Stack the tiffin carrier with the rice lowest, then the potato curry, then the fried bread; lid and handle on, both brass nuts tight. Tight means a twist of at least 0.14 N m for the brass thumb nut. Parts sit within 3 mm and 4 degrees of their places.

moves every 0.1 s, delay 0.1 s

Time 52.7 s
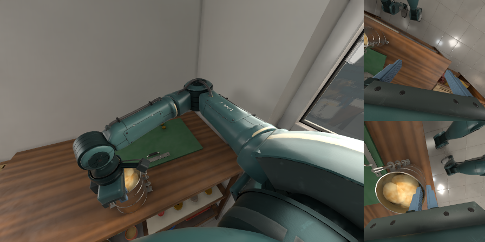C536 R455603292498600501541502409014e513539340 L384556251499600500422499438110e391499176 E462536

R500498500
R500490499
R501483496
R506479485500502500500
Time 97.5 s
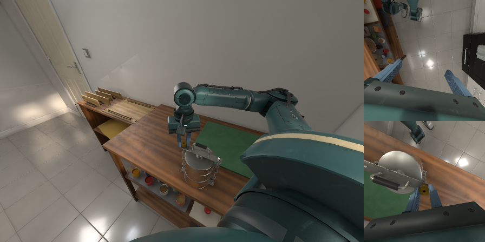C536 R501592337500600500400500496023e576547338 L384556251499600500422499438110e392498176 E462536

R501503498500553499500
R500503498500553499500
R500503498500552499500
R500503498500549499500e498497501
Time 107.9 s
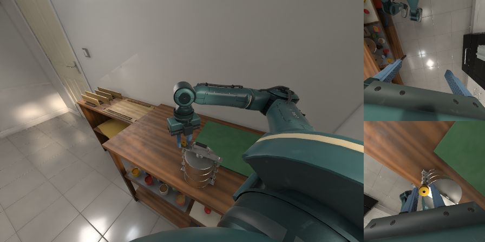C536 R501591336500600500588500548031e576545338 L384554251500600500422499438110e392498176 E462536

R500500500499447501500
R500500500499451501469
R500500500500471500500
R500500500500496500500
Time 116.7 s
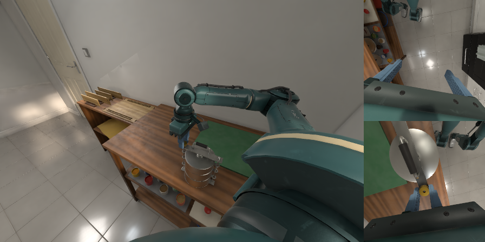C536 R501592336500600500438500422023e576546338 L384555251499600500422499438110e392498176 E462536

R501501498500553499500e501498500
R501501498500553499500
R501501498500554499500
R501501498500554499500
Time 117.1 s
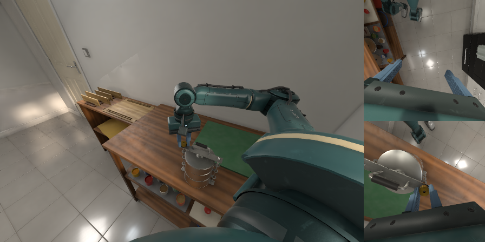C536 R501592336499600500400499492023e576546337 L384555251499600500422499438110e392498176 E462536

R501501498500553498500
R501501498500553498500e499499501
R500501499500553499500
R500501499500550499500
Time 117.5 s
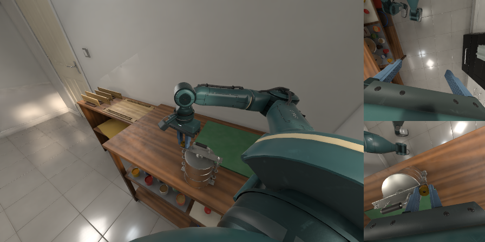C536 R501592336500600500426500567023e576546338 L384555251499600500422499438110e392498176 E462536

R500501499500531499500
hold
hold
hold
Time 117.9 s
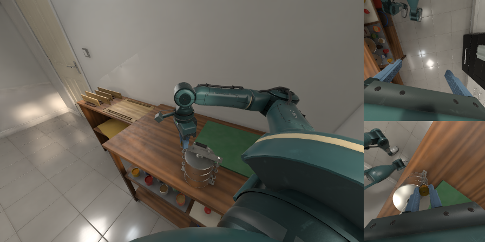C536 R501592336500600500465500594023e576546338 L384555251499600500422499438110e392498176 E462536

R500501499500498500515
R500501499500493500508
R500500500499474499500
R500499500499455500500e498496501
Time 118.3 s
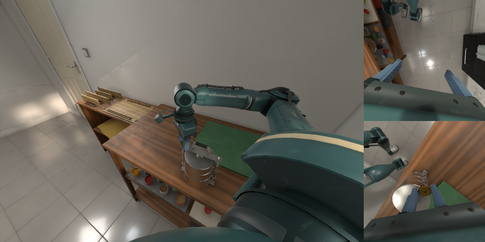C536 R501592336500600500461500592038e576546338 L384555251499600500422499438110e392498176 E462536

R500500500499447500500
R500500500500446500500
R500500500499446501500
R500500500499446500500
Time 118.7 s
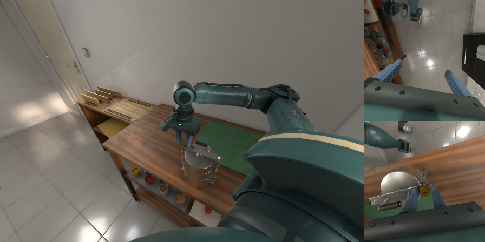C536 R501591336500600500409500541031e576544338 L384553251500600500422499438110e392498176 E462536

R500500500499446500500
R500500500499445500500e500498500
R500500500499445501500
R500500500499446501500
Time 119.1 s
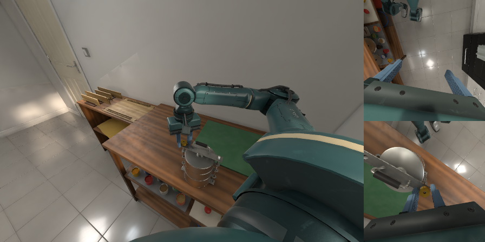C536 R501592336501600500408500460031e576545338 L384554251499600500422499438110e392498176 E462536

R500500500500446500500
R500500500500445500500
R500500500499445500500
R500500500499446500500e501498500
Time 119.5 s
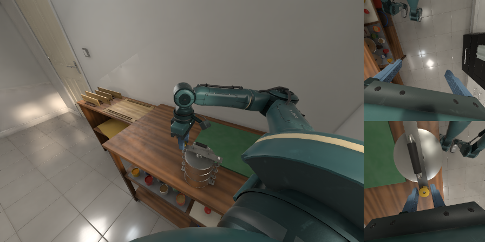C536 R501592336500600500468500405031e576546338 L384555251499600500422499438110e392498176 E462536

R500500500499446501500
R500500500499445501500
R500500500500445500500
R500500500500446500500
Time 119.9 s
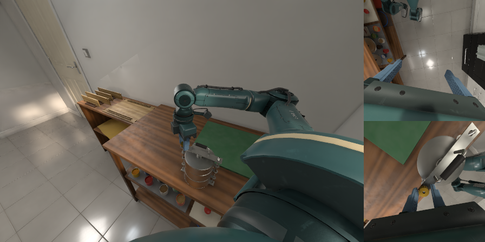C536 R501593336500600499548499412031e576547338 L384555251499600500422499438110e392498176 E462536

R500500500499446500500
R500500500499445501500e500496500
R500500500499445501500
R500500500500446500500
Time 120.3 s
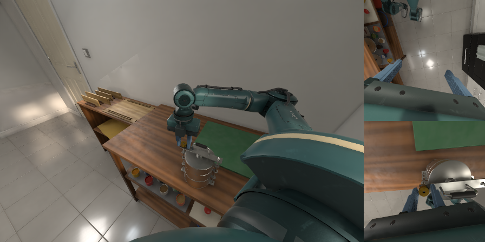C536 R501593336500600500597500477031e576546338 L384555251499600500422499438110e392498176 E462536

R500500500500446500500
R500500500499449500469
R500500500499470500500
R500500500500497501500
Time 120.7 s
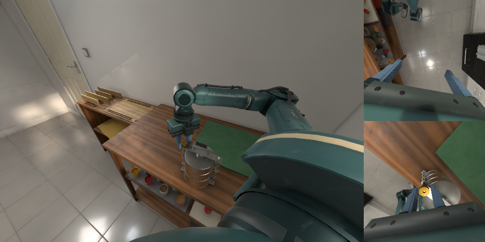C536 R501592336501600500584499554028e576546338 L384554251499600500422499438110e392498176 E462536

R500500500501524500500
R500500500501544500500
R500500500501552500500e500497500
R500500501501554500500
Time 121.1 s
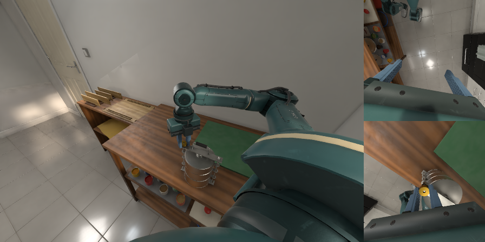C536 R501592336500600500596500529023e576546338 L384554251499600500422499438110e392498176 E462536

R501500501501554500500
R501500501501554499500
R501500500501554499500
R501500500501554499500
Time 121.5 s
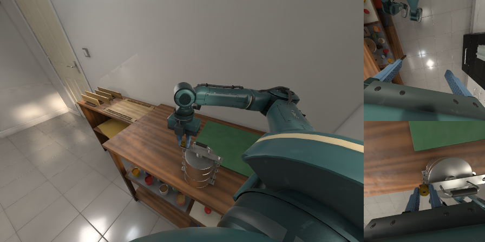C536 R501592336500600500587500450023e576546338 L384554251500600500422499438110e392498176 E462536

R501500500501553499500e501499500
R501500500501553499500
R502500500500554499500
R502500499500554499500
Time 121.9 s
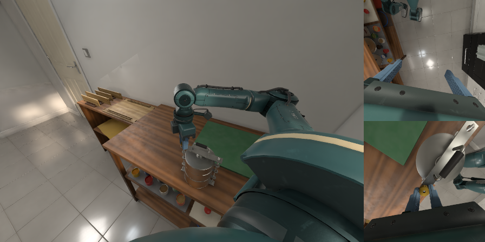C536 R501593336500600500523500403023e576547338 L384555251499600500422499438110e392498176 E462536

R502500499500554499500e501497500
R502500499500553499500
R501500498500553498500
R501501498500552498500
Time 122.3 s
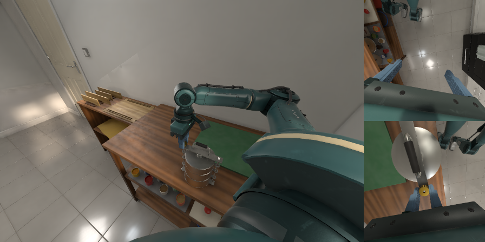C536 R501592336499600500445499417023e576546337 L384555251500600500422499438110e392498176 E462536

R501500498501546499500
R502500499501538499500
R501500499500533499500
R501500498500530499500
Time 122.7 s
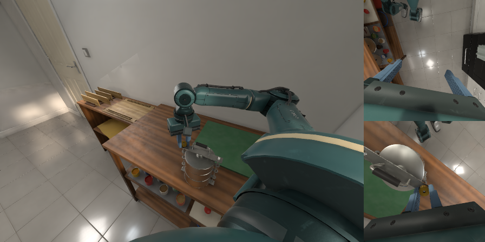C536 R501592336499600500404499472023e576546337 L384555251499600500422499438110e392498176 E462536

R501500498500527499500e498496501
R501500499500524499500
R501500499500523499500
R501500499500522499500
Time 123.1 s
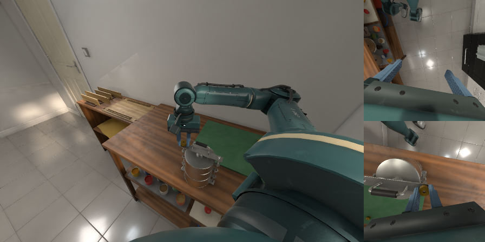C536 R501591336499600500401499513023e576544338 L384554251500600500422499438110e392498176 E462536

R501500499500521499500
R501500499500520499500
R500500500500496500500
hold
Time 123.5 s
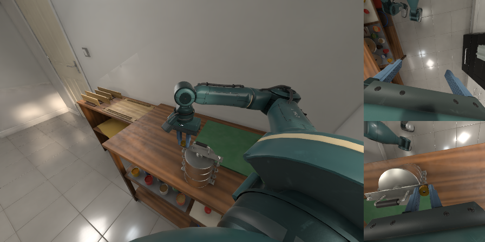C536 R501591336499600500410499544023e576545337 L384554251499600500422499438110e392498176 E462536

R500500500500494500500
hold
hold
R500500500500499500519
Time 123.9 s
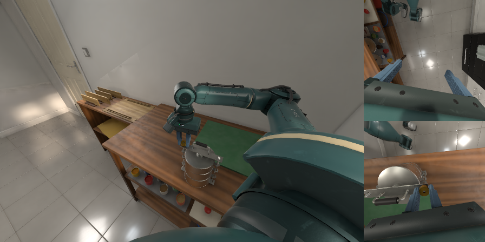C536 R501591336499600500406499534023e576545338 L384554251499600500422499438110e392498176 E462536

hold
hold
hold
hold
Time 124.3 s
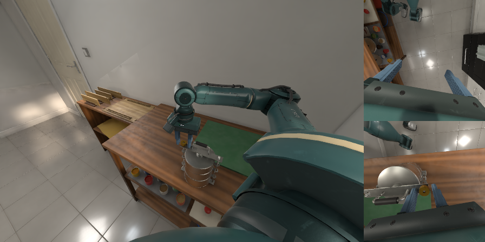C536 R501591336499600500406499534042e576545338 L384554251499600500422499438110e392498176 E462536

hold
R500498500
R500489500
R500479500
R500468500
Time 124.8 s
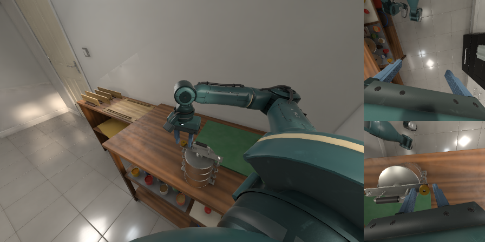C536 R501589336499600500406499533042e576544338 L384554251499600500422499438110e392498176 E462536

R504464501500499500500
R517471506500495500500
R531483512499490500500
R541500515499486500500
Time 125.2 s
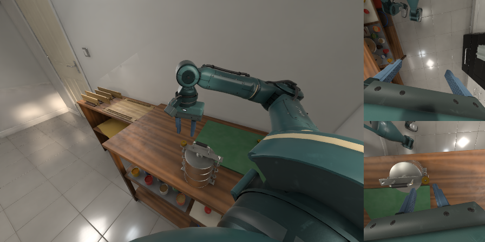C536 R505576338499600501405499530042e578541337 L384554251500600500422500438110e392498176 E462536

R545515517500484499500
R547521517500484499500
R547521517500484500500
R547520517500484500500
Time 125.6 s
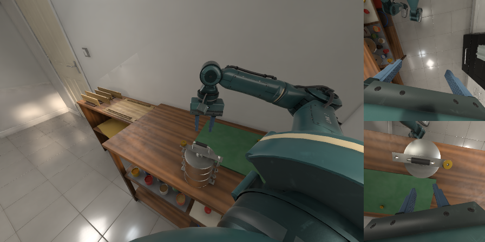C536 R524580345500600500400500508042e594542325 L384554251500600500422500438110e392498176 E462536

R547520517500484500500
R547520517500484500500
R547520517500484500500e518498473
R547520517500484499500e515501477
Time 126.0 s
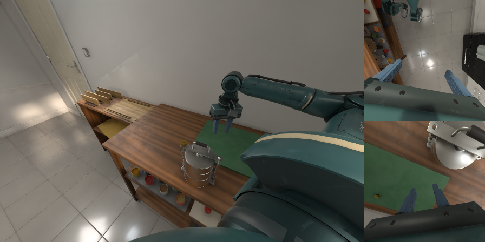C536 R544589353499600500401499484042e607540311 L384554251500600500422500438110e392498176 E462536

R547520517501484499500
R547520517501484500500
R547520517500484500500
R547520517500484500500
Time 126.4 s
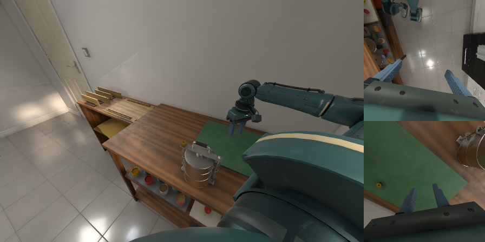C536 R565598361499600500408499460042e612539302 L384554251499600500422499438110e392498176 E462536

R547520517500484500500
R547520517500484499500
R546520518500484499500
R545520518500483500500e497504507
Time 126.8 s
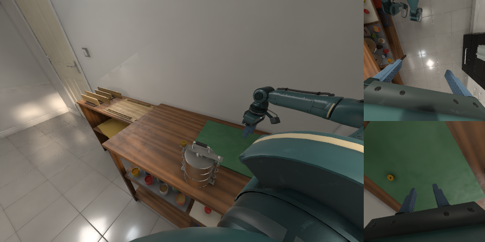C536 R586607368500600500420499440042e613538300 L384554251499600500422499438110e392498176 E462536

R545519517501484500500e497507508
R541517515501486500500
R533515513500488500500
R524511510500491499500
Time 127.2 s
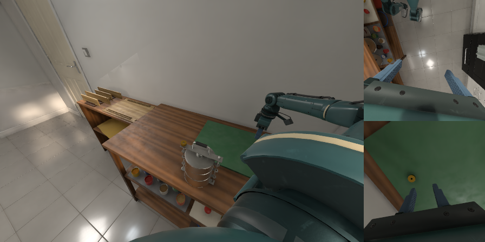C536 R606616376499600500436499423042e611540304 L384554251499600500422499438110e392498176 E462536

R516507507501494499500
R508503504501497500500
R502501501500499500500
hold
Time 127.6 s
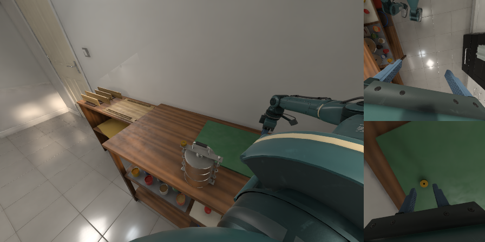C536 R614619379500600500444500417042e609541307 L384554251499600500422499438110e392498176 E462536

hold
R500500500
hold
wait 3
R500509500e496494506 Le498494500
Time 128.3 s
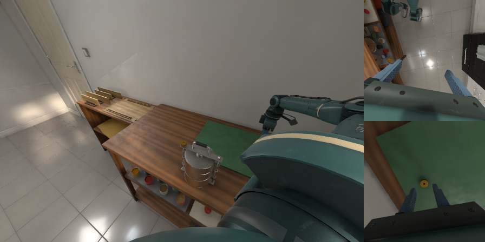C536 R613619379500600500445500417042e609541308 L384554251499600500422499438110e392498176 E462536

R500517501500499500500
R499520502
R499520501
R500516500
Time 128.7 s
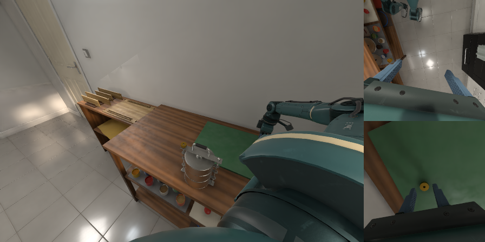C536 R613629380500600500445500416042e607542311 L384556251499600500422499438110e391498176 E462536

R500513500
R501508500
R500503500
hold
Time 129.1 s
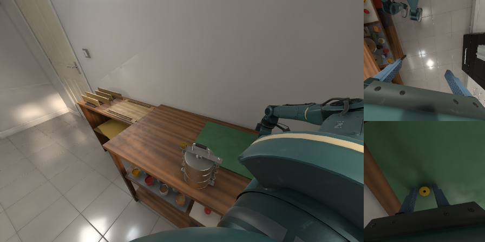C536 R613633380500600500445500416042e605543313 L384556251499600500422499438110e391498176 E462536

hold
R500500500500500500460
R500500500500500500460
R500500500500500500462
hold
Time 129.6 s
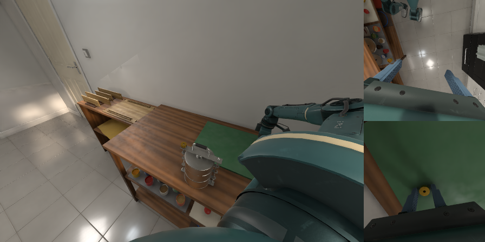C536 R613633380500600500445500416029e605543314 L384556251499600500422499438110e391498176 E462536

hold
hold
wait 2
R500490500
R499479500500499500500
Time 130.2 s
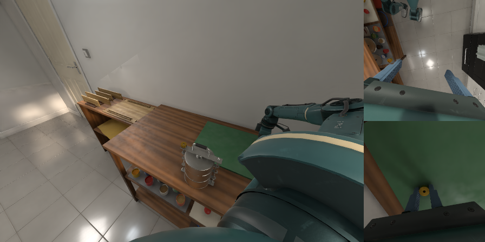C536 R613633380500600500445500416024e605543314 L384556251499600500422499438110e391498176 E462536

R494470498500496500500
R486465496500492500500
R474465492500484500500
R464468488499476501500
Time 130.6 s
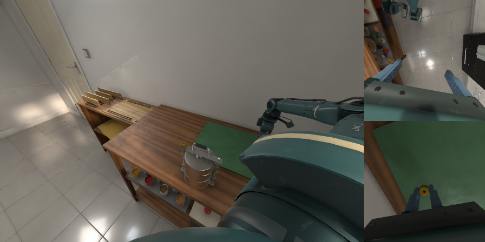C536 R610621379500600500451500413024e609541307 L384556251499600500422499438110e391498176 E462536

R458470487499472501500
R456471487499471501500
R456472486499472500500e503502494
R456472486499472500500
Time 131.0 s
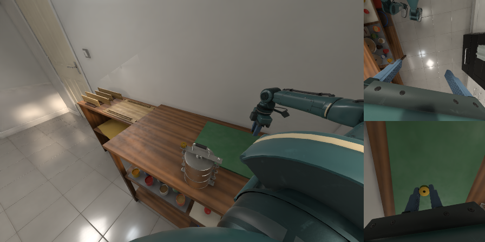C536 R593607373500600500489500401024e612539301 L384556251499600500422499438110e391498176 E462536

R456472486499471501500
R455472486499471501500
R455472487499472501500
R456472487499472501500
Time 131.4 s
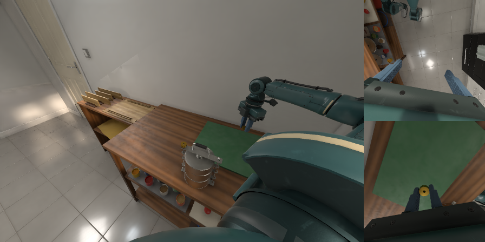C536 R574594366500600500532500405024e612539302 L384556251499600500422499438110e391498176 E462536

R456473486499472501500
R455475486499471500500
R454478486500471500500
R454482486500473501500
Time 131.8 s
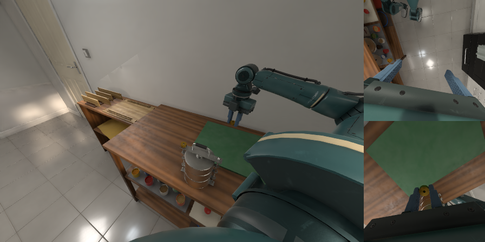C536 R554582360500600500569500428024e608540309 L384556251499600500422499438110e391498176 E462536

R456487486499474501500
R457491487499475500500
R459495487499477500500
R463497488500480501500
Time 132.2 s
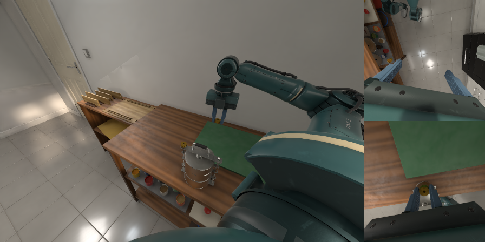C536 R535576354501600500592499461024e599541321 L384556251499600500422499438110e391498176 E462536

R472499491500485501500
R480500494500489501500e487498510
R490500497e494497504
R497500499500499500500e498499500
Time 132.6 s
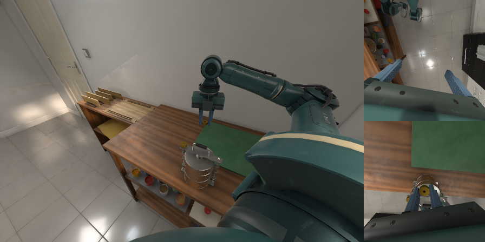C536 R522576349500600500599500485024e591542328 L384556251499600500422499438110e391498176 E462536

hold
hold
hold
B499504496
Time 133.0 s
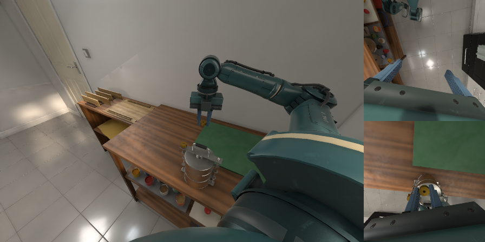C536 R521575349500600500599500486024e590541329 L384556251499600500422499438110e391498176 E462536

B497510488
B494518479
B492524472
B491529467
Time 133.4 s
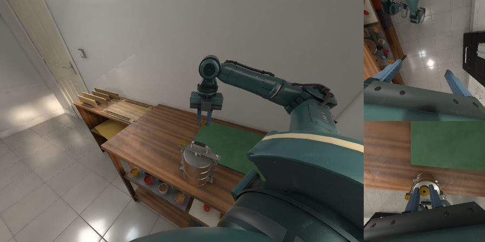C536 R521575349500600500599500486024e590541328 L384556251499600500422499438110e391498176 E462536

B491532463
B490533461
B490532462
B491530465
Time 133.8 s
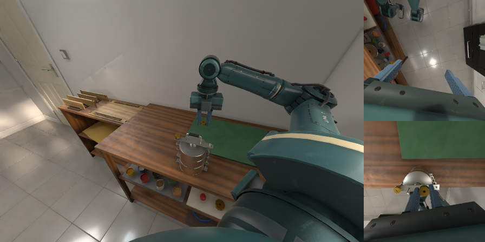C536 R521575349500600500599500486024e591541329 L384556251499600500422499438110e392498176 E462536

B492527469
B494522474
B495515482
B497507491
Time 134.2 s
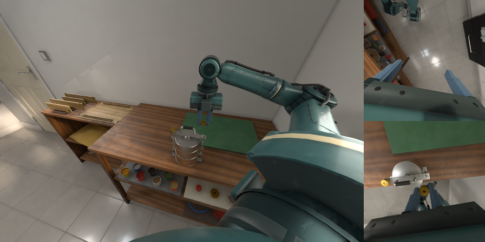C536 R521575349500600500599500486024e591541329 L384556251500600500422499438110e392498177 E462536

hold
hold
hold
hold
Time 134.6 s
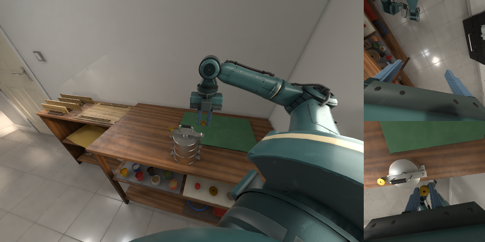C536 R521575349500600500599500486024e590541329 L384556251499600500422499438110e391498176 E462536

R500500500
hold
hold
hold
R500506500
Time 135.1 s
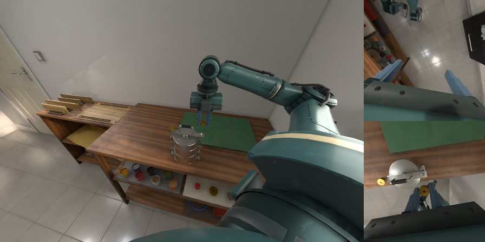C536 R521575349500600500599500486024e590541329 L384556251499600500422499438110e391498176 E462536

R500513501
R500518501
R500520501
R500518501
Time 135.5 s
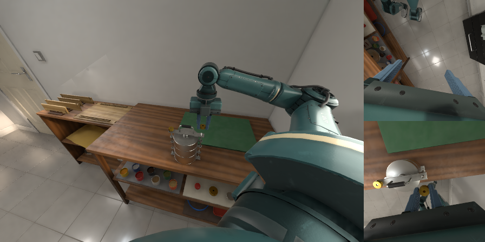C536 R521582350500600500599500486024e591542328 L384556251499600500422499438110e391498176 E462536

R500513500
R501506500
hold
R500500500
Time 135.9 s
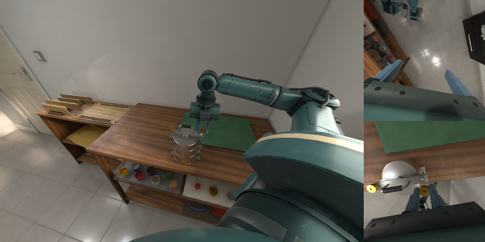C536 R521586350500600500599500486024e592543327 L384556251499600500422499438110e391498176 E462536

hold
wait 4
R500504506
R501508511
R501509509
